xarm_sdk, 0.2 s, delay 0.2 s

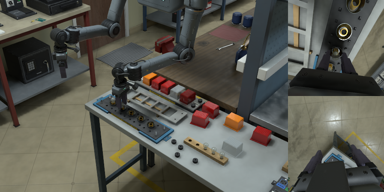R 540 -246 208, 0 0 -100, -63 -78 0, 94. L 401 55 59, 0 0 -100, 99 16 0, 36. Base. Camera 1418 1212 1154, -59 -58 -56, -69 72 -1
right.set_servo_cartesian([540.0, -245.8, 207.6, 179.9, -0.1, -38.7])
right.set_gripper_position(850)
left.set_servo_cartesian([400.7, 55.0, 59.2, 179.9, -0.1, 99.3])
left.set_gripper_position(325)
base.move(0.0, 0.0, 0.0)

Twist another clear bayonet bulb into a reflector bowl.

right.set_servo_cartesian([540.1, -245.7, 207.6, 179.9, -0.1, -38.8])
left.set_servo_cartesian([400.4, 56.1, 72.1, 180.0, -0.1, 99.3])
base.move(0.0, -0.1, 0.0)
